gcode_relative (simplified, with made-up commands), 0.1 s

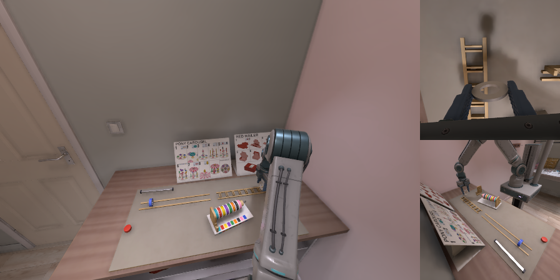R 531 -272 95, 0 0 -100, -100 -5 0, 51. Base. Camera 12 134 739, 85 -16 -50, -18 -98 0

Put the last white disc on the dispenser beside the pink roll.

G91 G1 X-12.1 Y19.5 Z-0.5 A0.0 B0.2 C1.5 S46.5
